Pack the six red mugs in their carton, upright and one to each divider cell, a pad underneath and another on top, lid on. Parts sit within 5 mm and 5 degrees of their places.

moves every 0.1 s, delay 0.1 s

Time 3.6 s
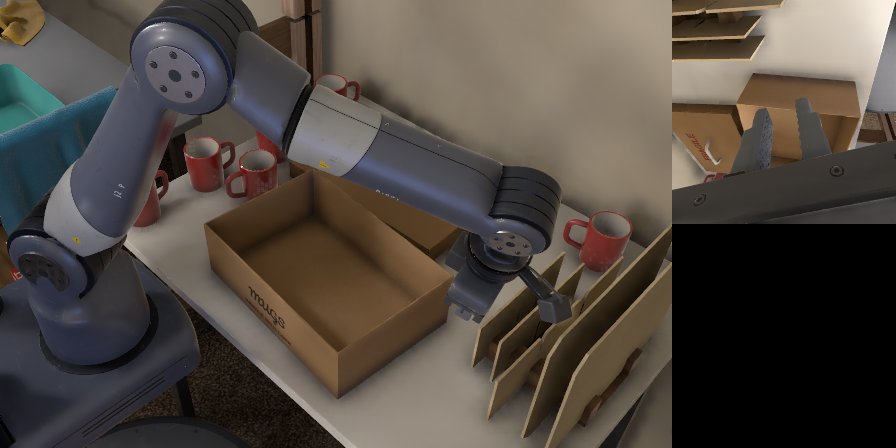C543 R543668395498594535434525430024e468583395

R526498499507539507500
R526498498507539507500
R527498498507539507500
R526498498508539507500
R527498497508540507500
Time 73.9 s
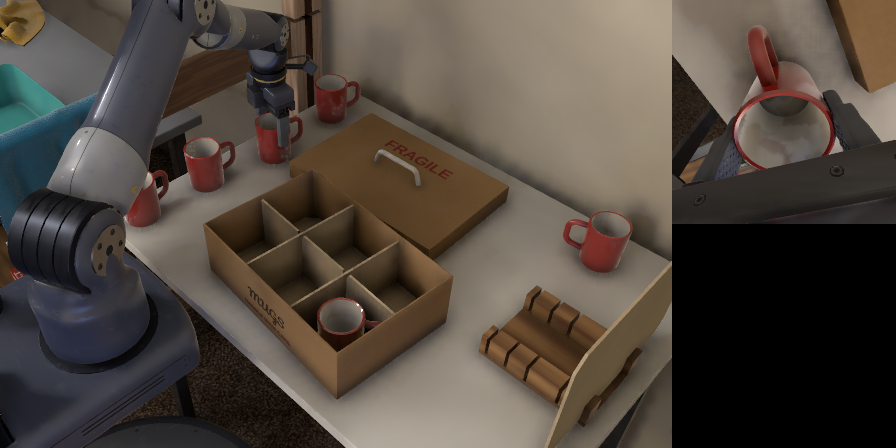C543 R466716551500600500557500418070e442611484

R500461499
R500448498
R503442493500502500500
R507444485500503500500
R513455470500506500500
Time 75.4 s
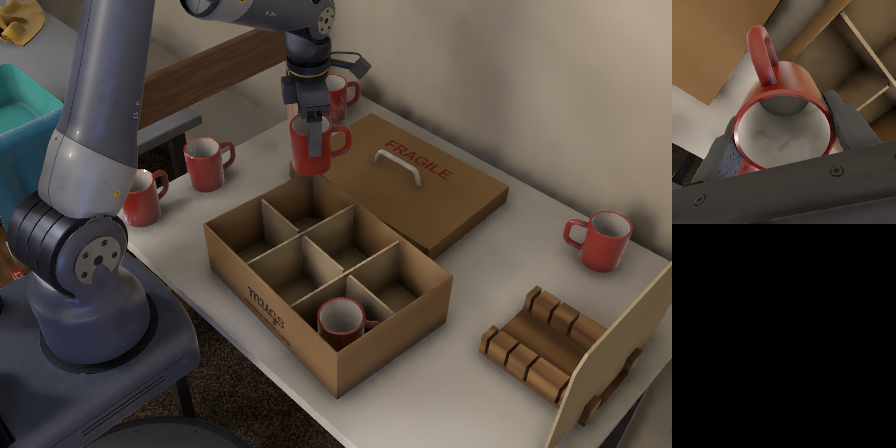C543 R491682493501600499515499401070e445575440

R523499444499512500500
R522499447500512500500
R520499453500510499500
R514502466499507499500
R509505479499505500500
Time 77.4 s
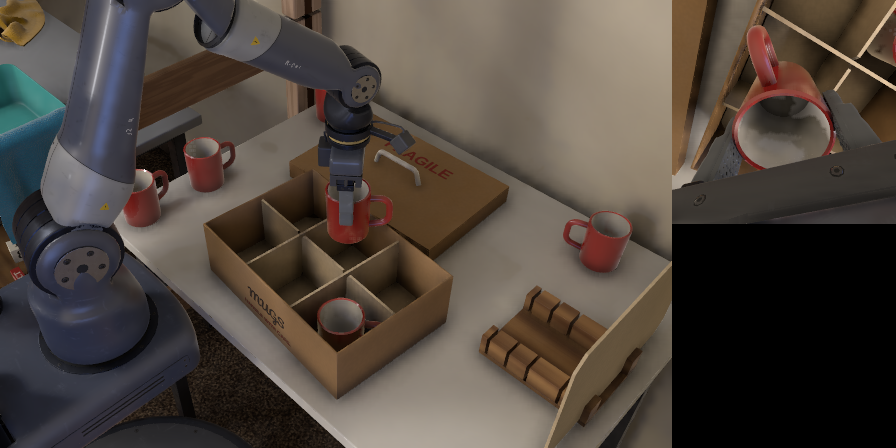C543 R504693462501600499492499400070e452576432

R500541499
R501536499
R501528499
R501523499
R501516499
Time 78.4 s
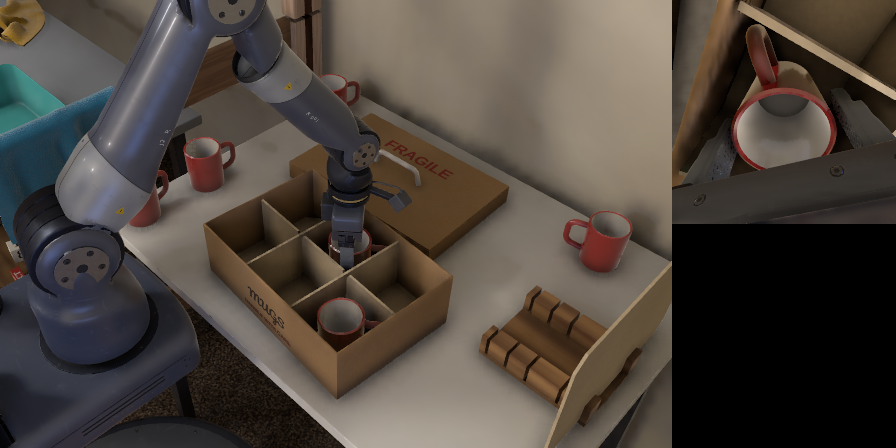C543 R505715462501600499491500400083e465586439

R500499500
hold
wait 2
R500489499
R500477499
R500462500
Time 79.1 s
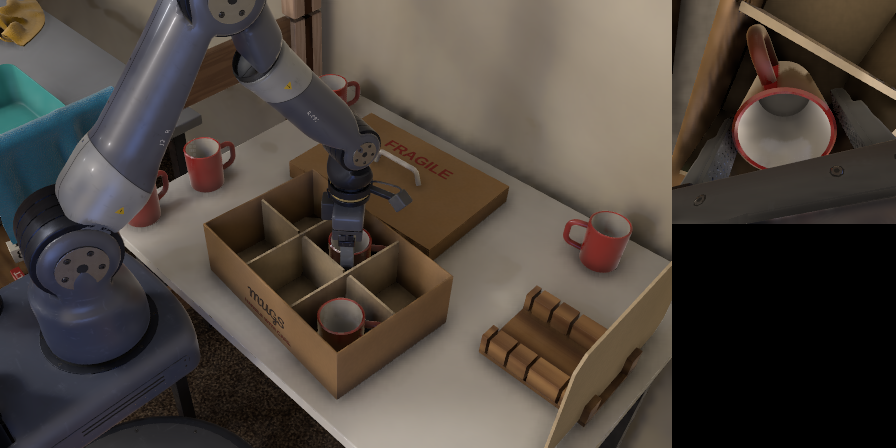C543 R505712462501600499491500400083e463583437

R496453501500499500503
R479461508500494501500
R461476515500488501500
R449491521500485500500
R444500523500484500500
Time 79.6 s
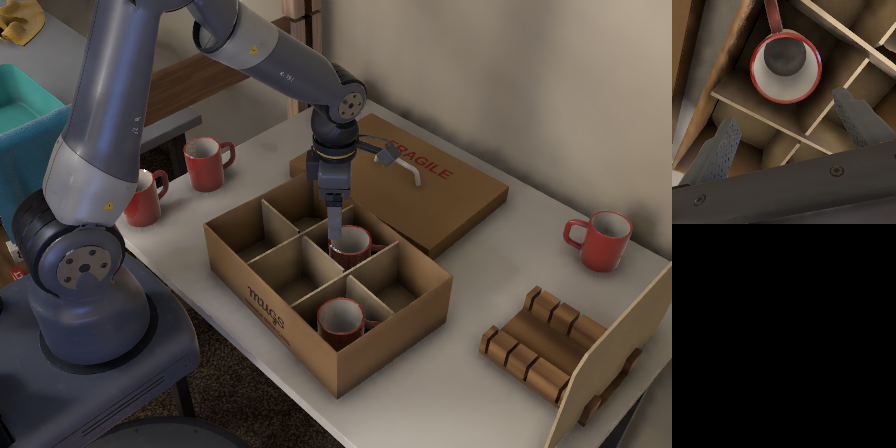C543 R494694467501600500503500400086e446573433

R442503523500483501500
R442504523501483501500
R442504523501483501500
R442504523501483501500
R442504523500483501500
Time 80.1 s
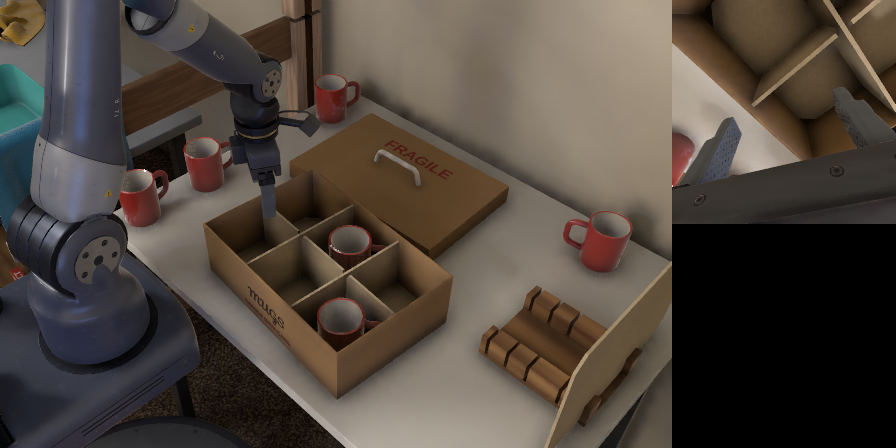C543 R462696479501600500534500406086e432571437

R442504523500483501500
R443504524501483501500
R443504524501483501500
R443505524501483501500
R442505524500483501500
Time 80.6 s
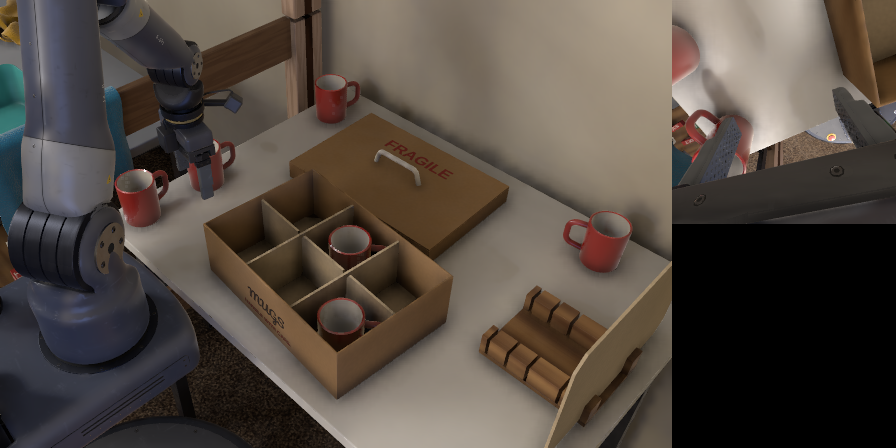C543 R431698492501600500562500421086e420572444

R446505522500484501500
R453506519501486501500
R466509514501490501500
R481511508500495500500
R492508503500498500500
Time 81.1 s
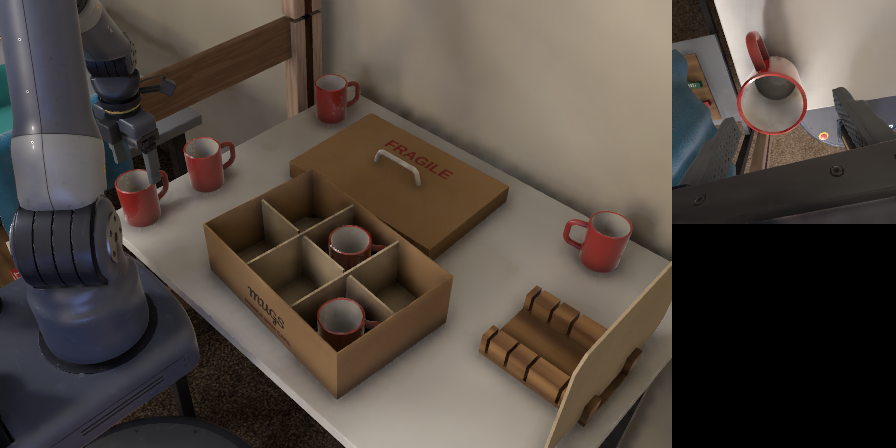C543 R407702502501600500579500439086e411576453

hold
hold
hold
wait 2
R501500499
R502499499
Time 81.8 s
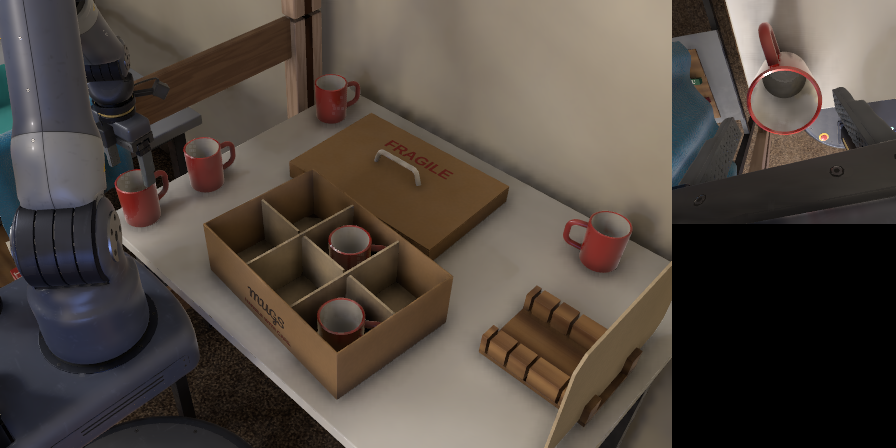C543 R406703502501600500580500440086e411576453

hold
hold
hold
R500507499
R500515499
R500522499500500501500
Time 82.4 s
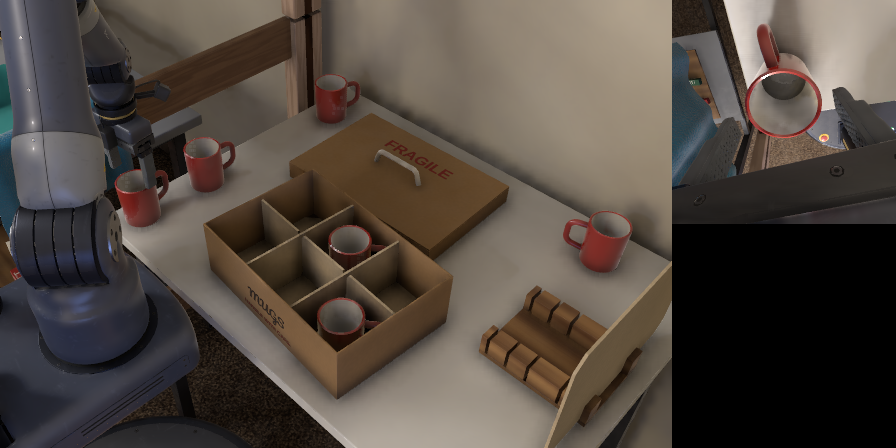C543 R406707502500600500580500440086e411578456

R501526499
R501523499
R500516499
R500508499
hold
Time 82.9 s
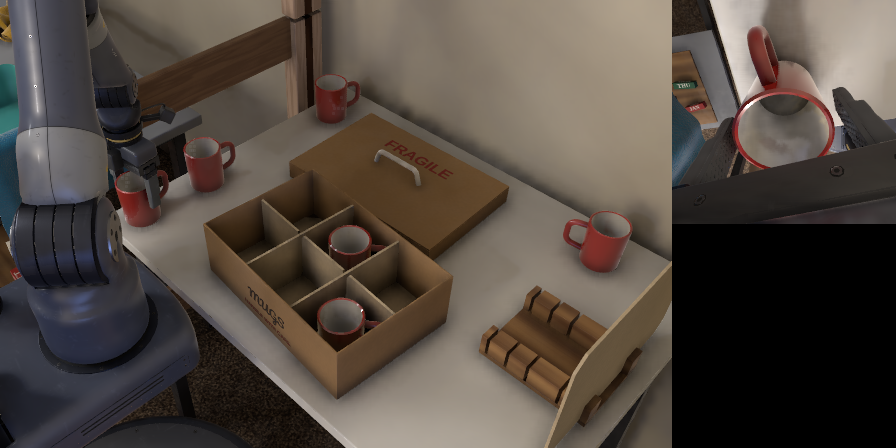C543 R406717503500600500580501440086e410583464

hold
R501499499500500500460
R500500499500500500460
R500500499500500500460
R500500499500500500460
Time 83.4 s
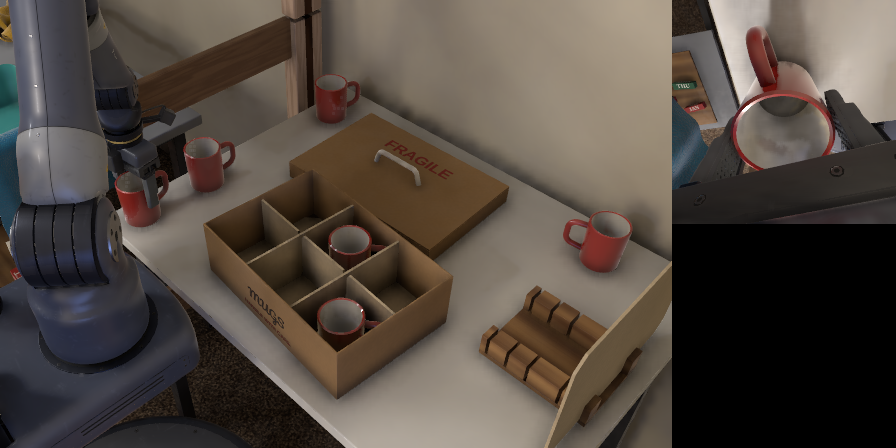C543 R406717502500600500580500440070e410583464

R501500499500500500490
R501500499500500500490
R501500499500500500490
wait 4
R500490499
R500478499
R500463500
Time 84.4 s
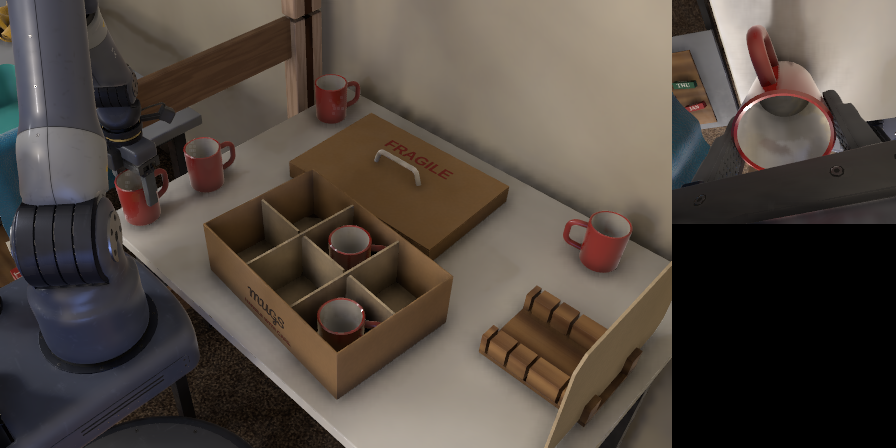C543 R406713502500600500580500440070e410581461

R501451500
R505444496501502500500
R512444490500505500500
R525455480500510500500
R537469472500514500500
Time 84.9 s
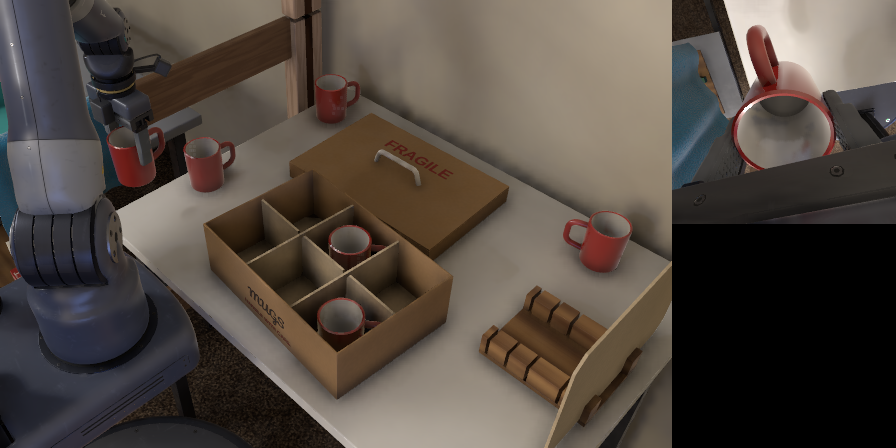C543 R412686498500600501574501433070e414569437

R545485465500517500500
R548495462499518499500
R548499461499518499500
R549500461500518499500
R549500462500519499500
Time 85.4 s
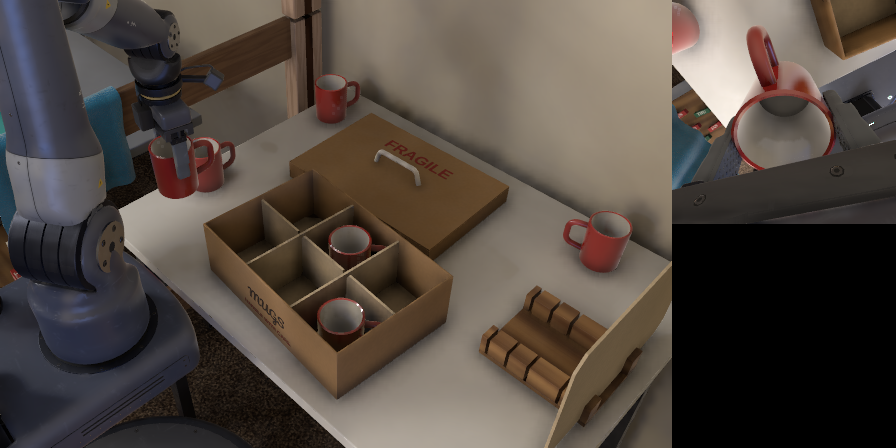C543 R437682478500600501549501413070e419565420

R549500462499519499500
R549500462499518499500
R549500461500519499500
R549500462500519499500
R549500462500518499500
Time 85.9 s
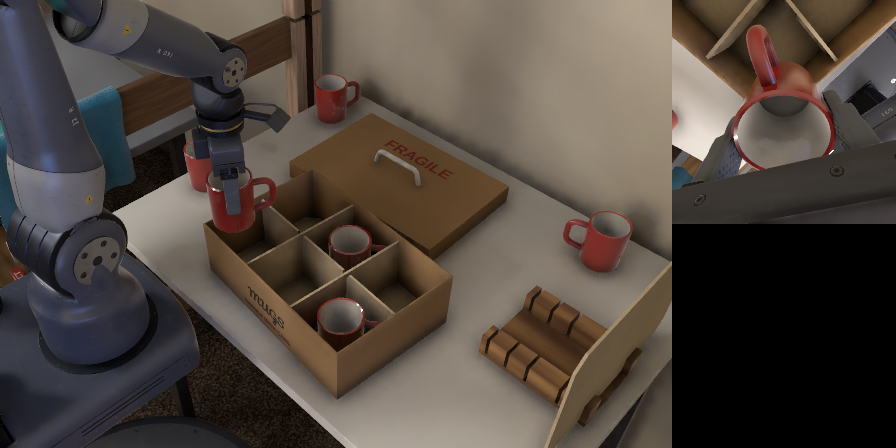C543 R463682458500600501516500401070e421565415

R546501465500517499500
R540502468499515499500
R530504477499511499500
R519506486500507500500
R509505494
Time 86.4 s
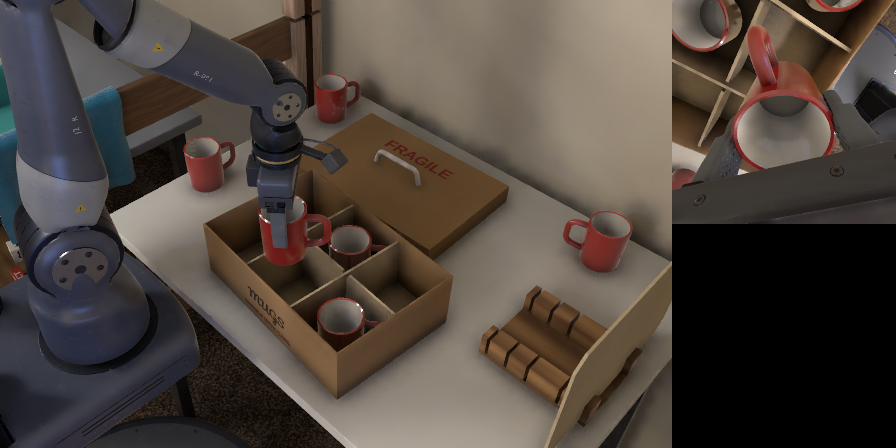C543 R481684444501600500492500400070e428566416

R503502498
hold
hold
R500509500
R499521500499500500500
R500534499
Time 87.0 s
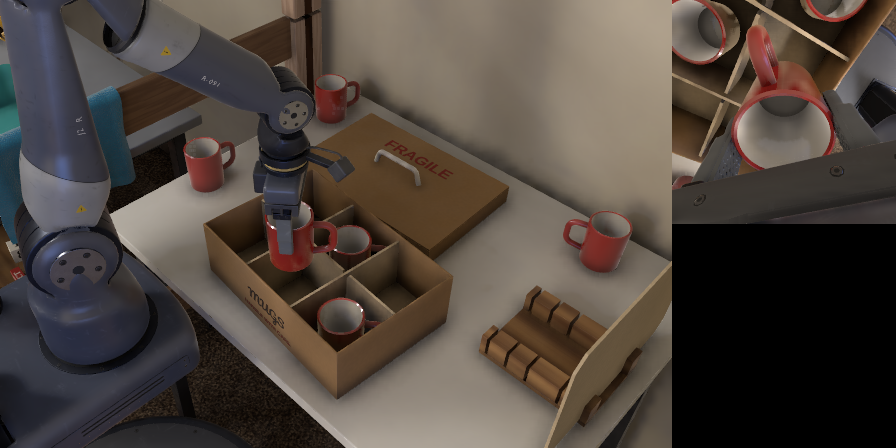C543 R482689443501600500492500400070e433567418

R500541499
R500542499
R501536499
R502529499
R502524499
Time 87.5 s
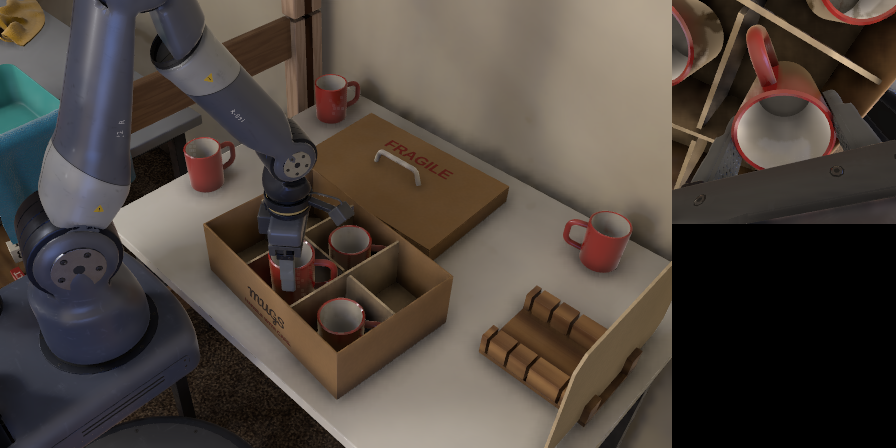C543 R482708443500600499492499400070e452574428

R501517500
R500510500500500499513
R500504499
hold
hold
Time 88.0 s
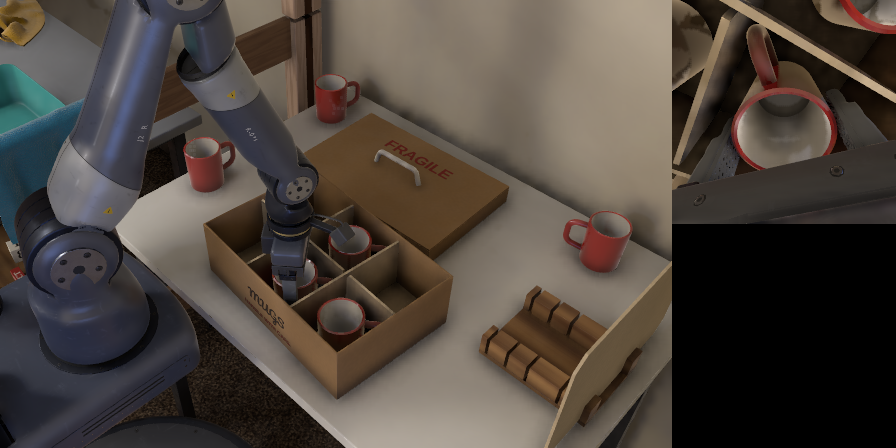C543 R483715443501600499492500400083e457578430

hold
hold
R500489500
R500476500
R500460500
R498451504500499500503
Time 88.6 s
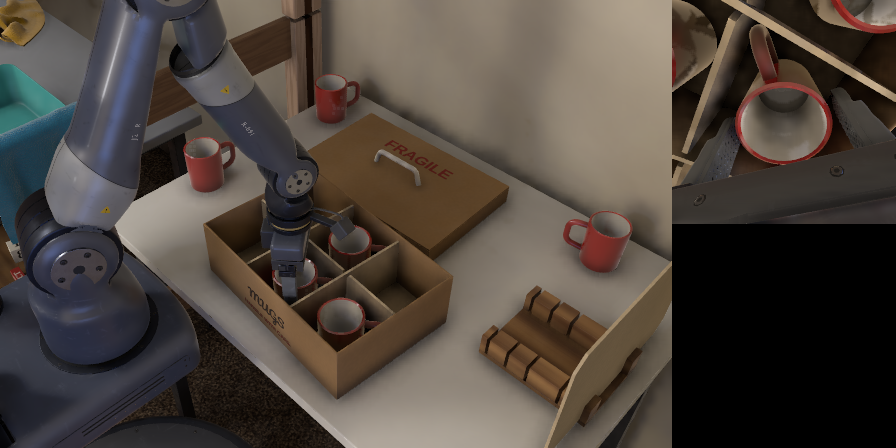C543 R483708443501600499492499400083e448572426

R487462521500495501500
R476480540500490501500
R471495552500486501500
R468502556500485501500
R467505556501485501500
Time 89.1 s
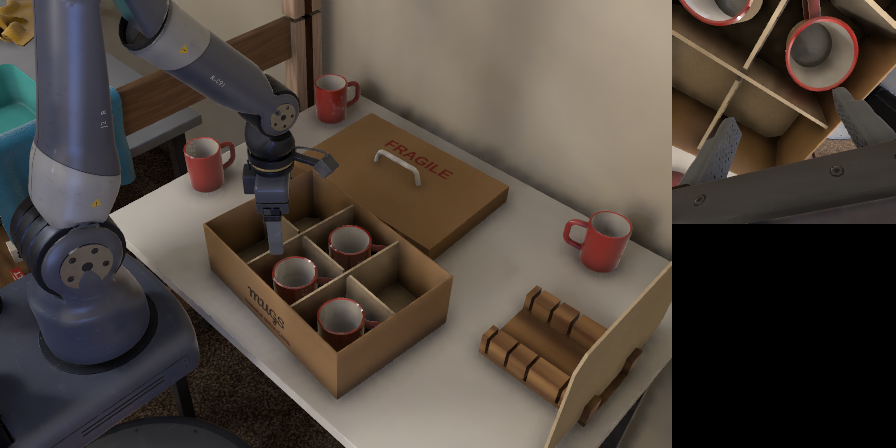C543 R471695464501600499510499401086e435569429

R467506556501485501500
R467506557501485501500
R467506557501485501500
R467506557501485501500
R467506556501485500500
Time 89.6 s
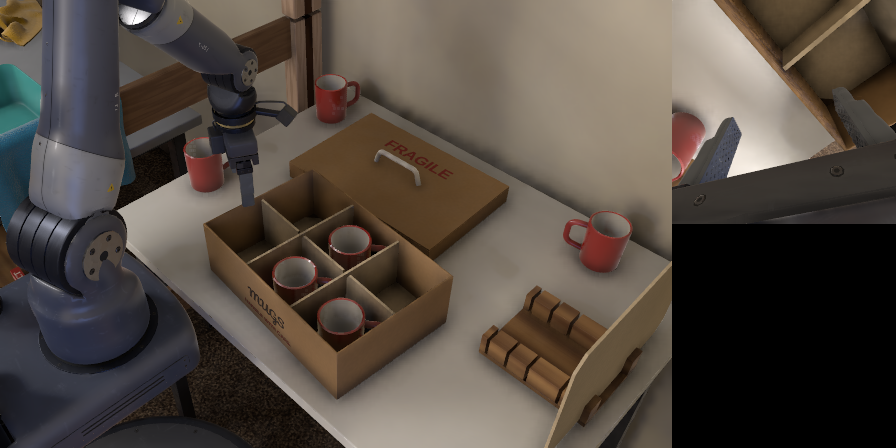C543 R455697491500600500535500406086e432574446

R467506556501485500500
R467506556501485501500
R469506553501486501500
R472507547501487501500
R480510533501491501500
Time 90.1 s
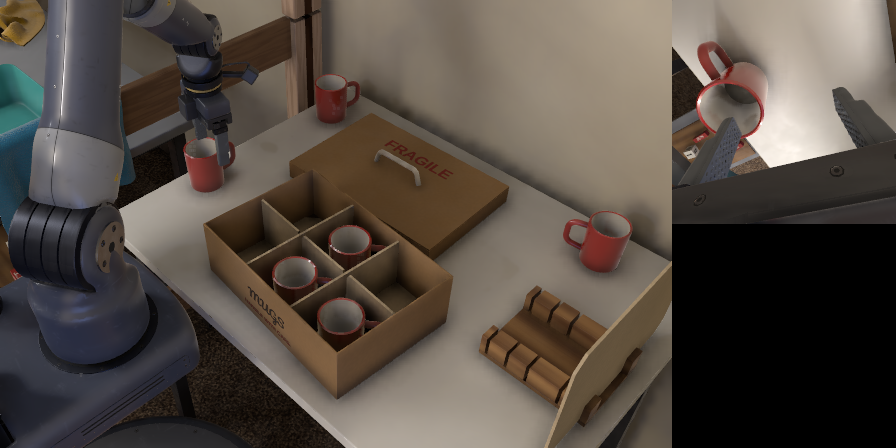C543 R438700521500600500558500419086e426583464

R489512518501495500500
R496508507
R499503501500499500500
R500500499
hold
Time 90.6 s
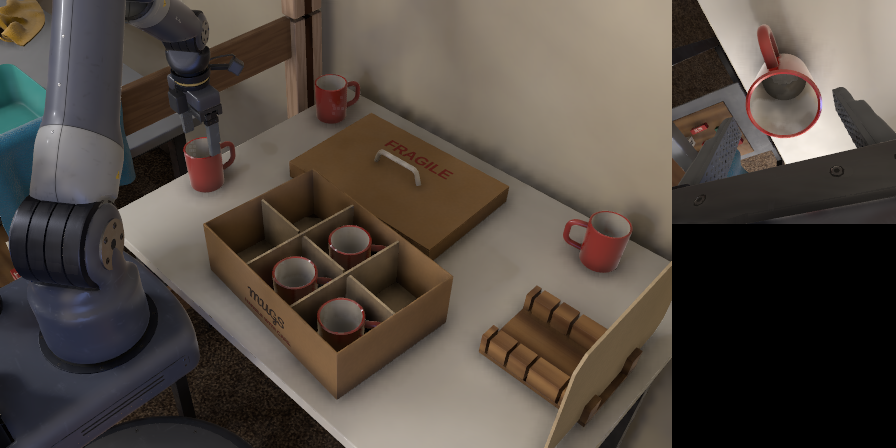C543 R434704528500600500564500423086e424587468

hold
R500499499
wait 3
R500505498
R500513498
R500520498
R500523498501500500500
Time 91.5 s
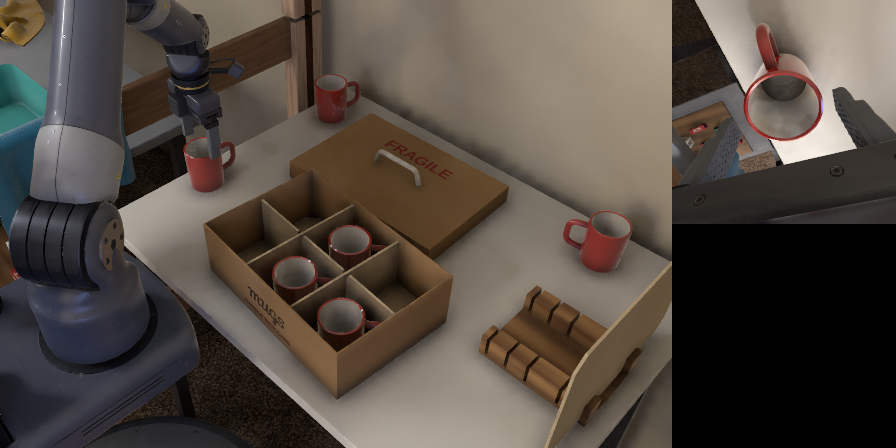C543 R433708528500600500564500423086e425589471

R500521498
R500515499
R500507499
hold
hold
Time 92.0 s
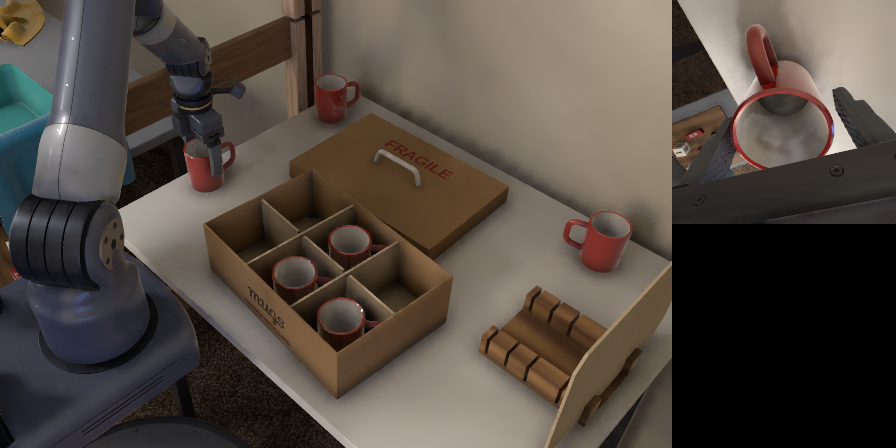C543 R433716528500600501564501423086e425593474

R500499499500500500460
R500500499500500500460
R500500499500500500460
R500500499500500500460
R501500499500500500490
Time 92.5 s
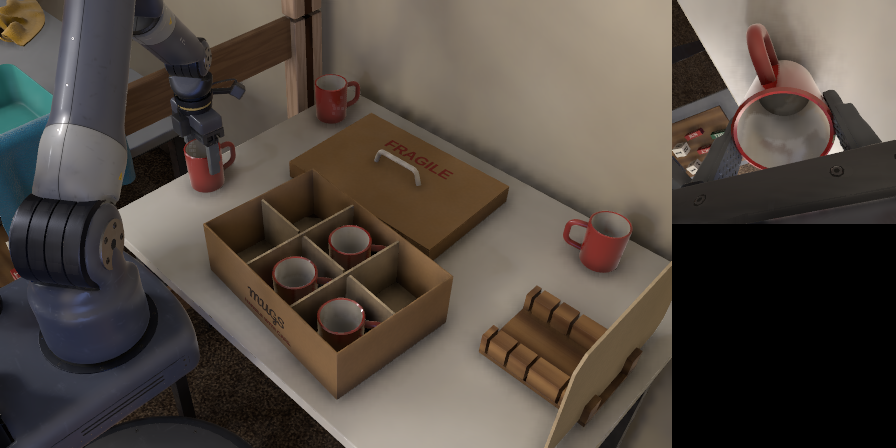C543 R433716528500600501564500423070e425593474

R501500499500500500490
R501500499500500500490
hold
R500500499
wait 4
R500490499
R500478499
R500461499
R501449499
R503443495500502500500
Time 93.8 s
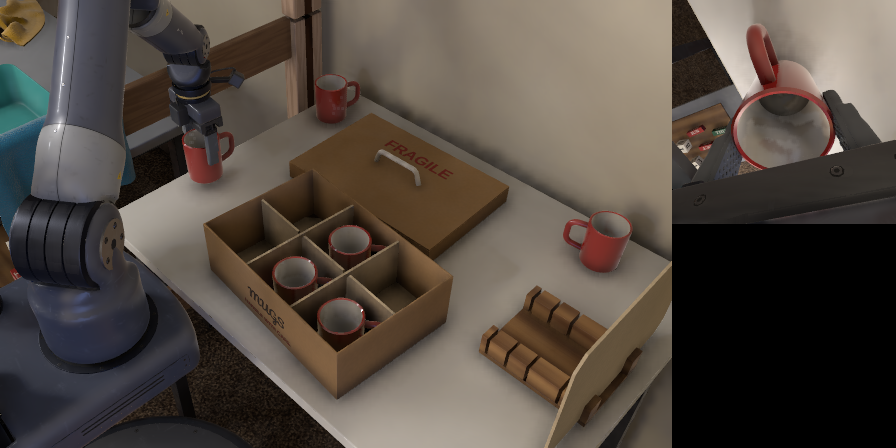C543 R433705528500600501564500423070e424586467

R506444488500504500500
R513456473500510500500
R520470458500515500500
R524486448500518500500
R525495444499520500500
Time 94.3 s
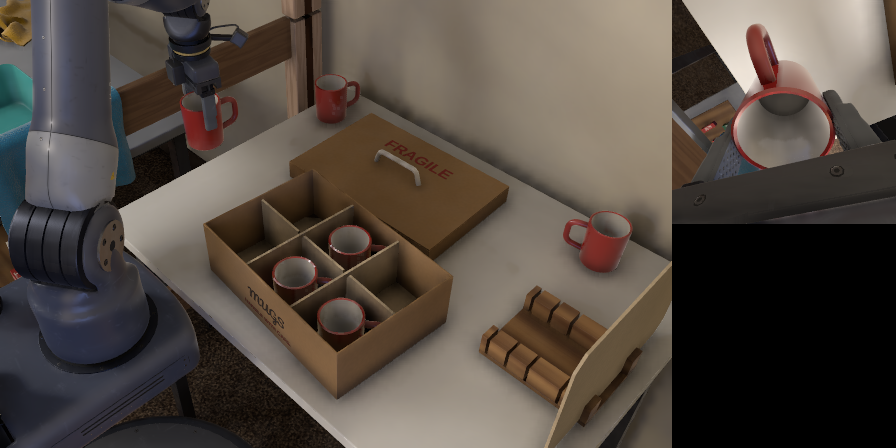C543 R440682514500600501550501413070e425573445

R526499444499520499500
R527500443499520499500
R526500443499520499500
R526500445500519499500
R525500447500518500500
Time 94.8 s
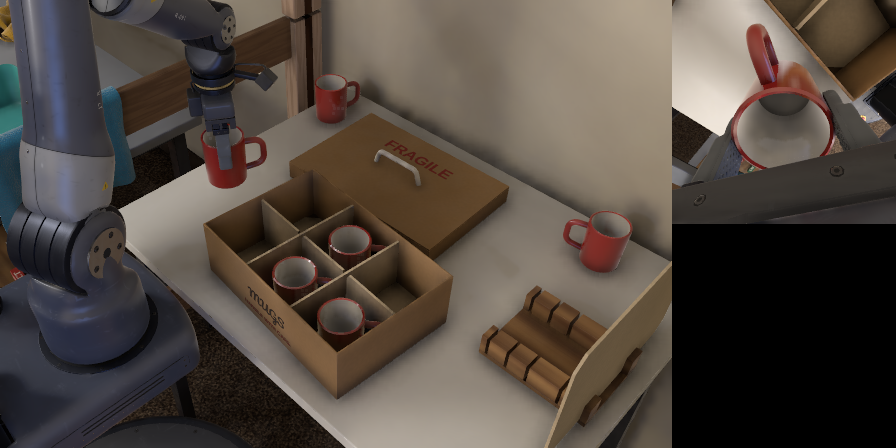C543 R454682484501600500514500401070e425567427

R522500453500517500500
R515503466499512499500
R509506479499507499500
R505505491
R502501497500501500500
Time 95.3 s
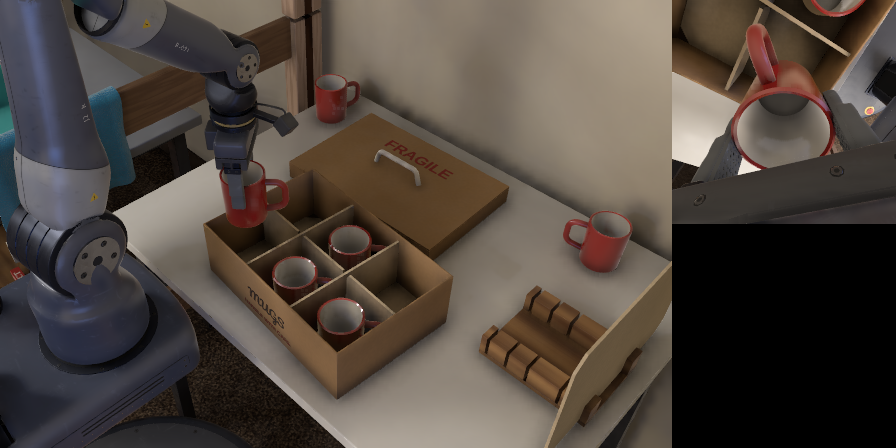C543 R463684465501600500492500400070e425566420

hold
hold
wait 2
R501500500
R501500501
hold
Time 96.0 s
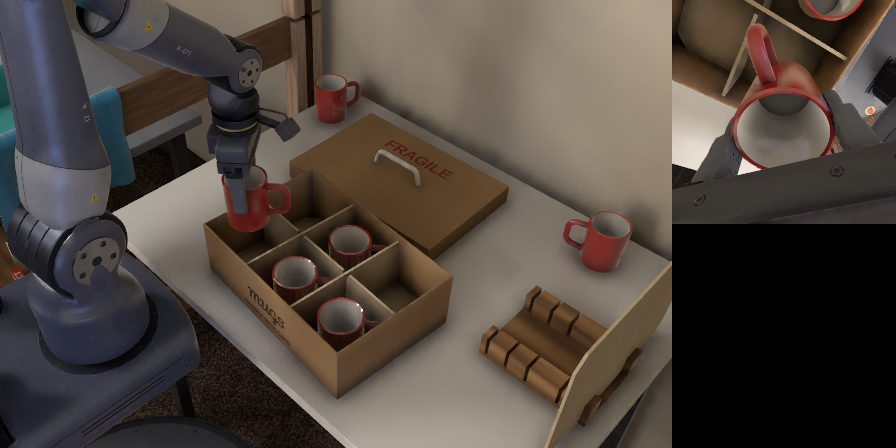C543 R463685466501600500492500400070e425566421

hold
R500499499
hold
R500504499
R499514499
R499526499
R500538500
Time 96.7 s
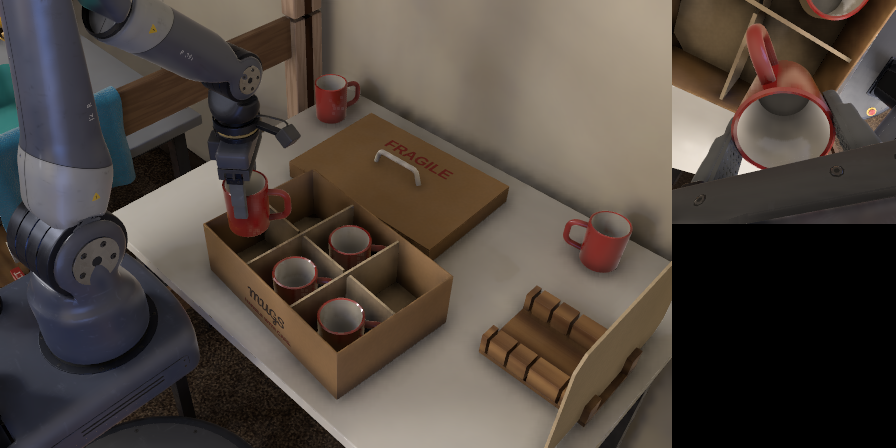C543 R463691466501600500492500400070e428567425

R501542500
R501539499
R501533498501501500500
R502526498
R502519499500500500500
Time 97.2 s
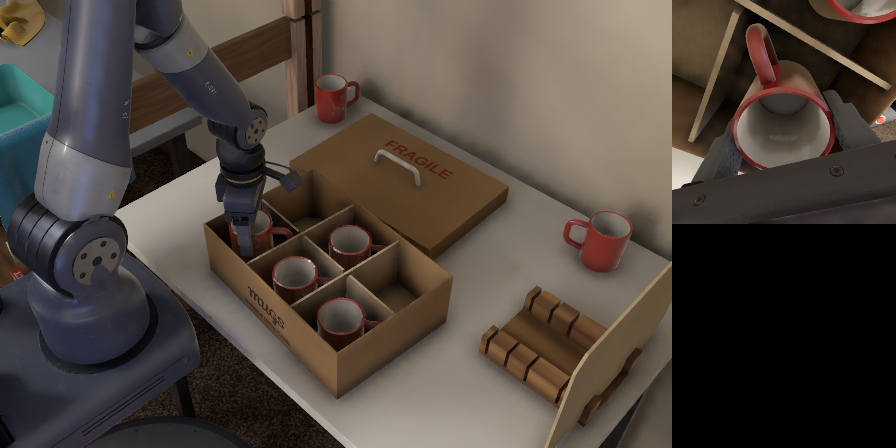C543 R464711466501600500491500400070e442575441

R501513499
R500507499500500500513
hold
hold
R500500500
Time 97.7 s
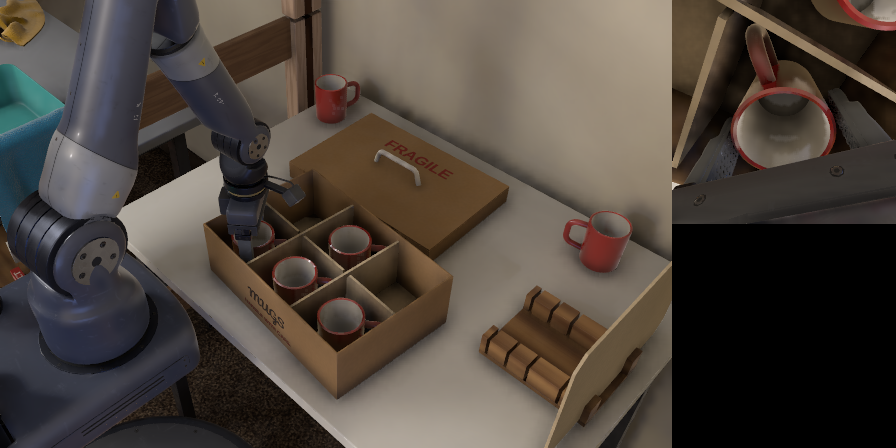C543 R464715466501600500491500400083e445577444

hold
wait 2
R500490499
R500479499
R500467499
R500462500
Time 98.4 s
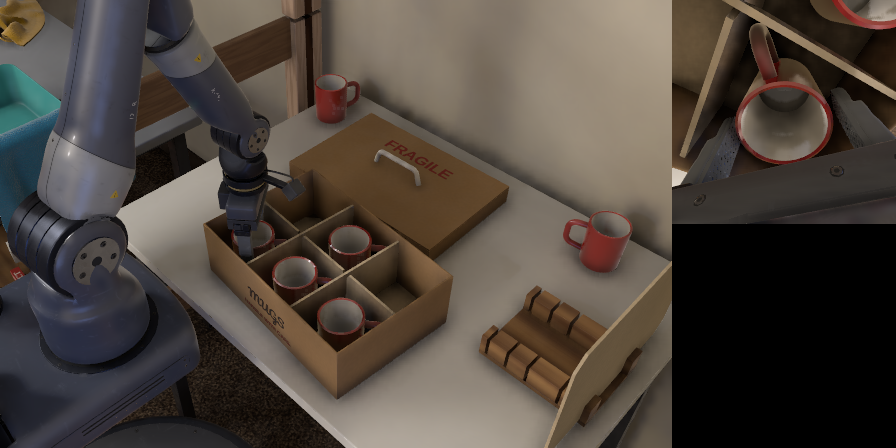C543 R464707466501600500491500400083e440573437

R500467500
R500477500
R500488500
hold
hold
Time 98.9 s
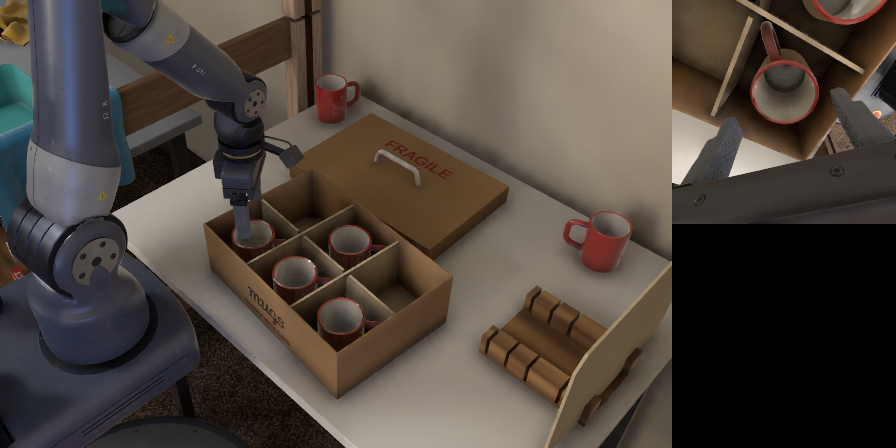C543 R464696466501600500491500400083e432569429

hold
R500498499
R500492499e500492500
R500484499e501484501
R501478500e500478500
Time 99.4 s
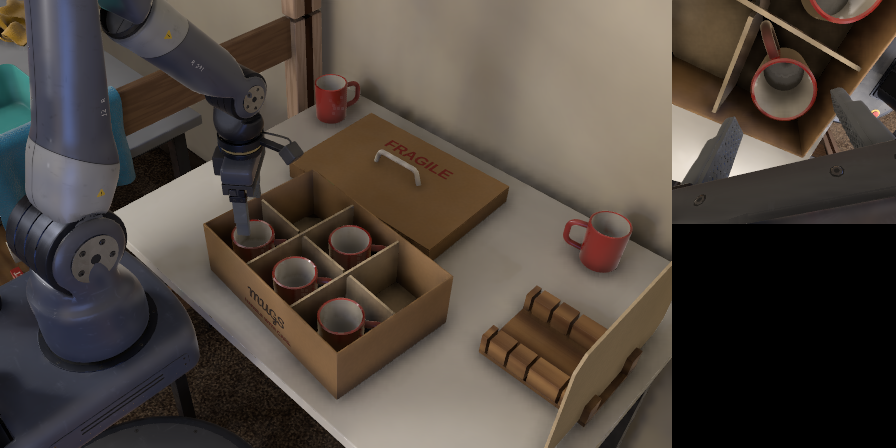C543 R464692466501600500491500400083e432565429

R500474500e497478496
R500474499e496478496
R500478499e499479499
R500480499e501480501
R500480500e501480501
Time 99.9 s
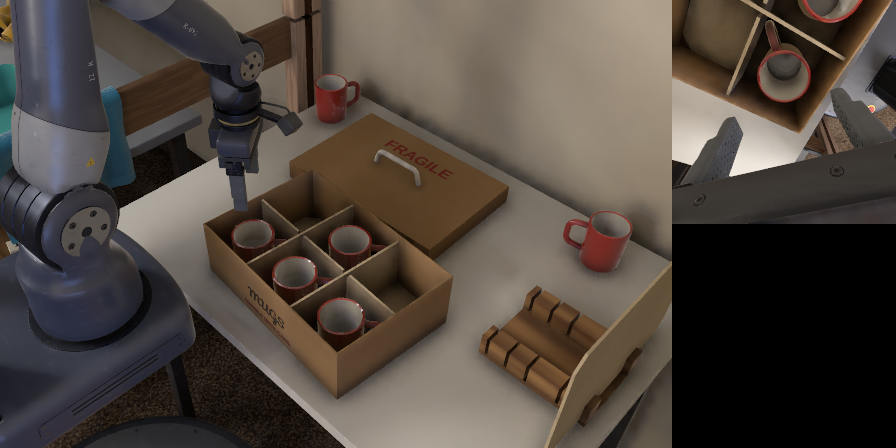C543 R464680466501600500491500400083e431553428

R500480500e501479501
R500481499e501480501
R500484499e503481503
R500490499e504486505
hold
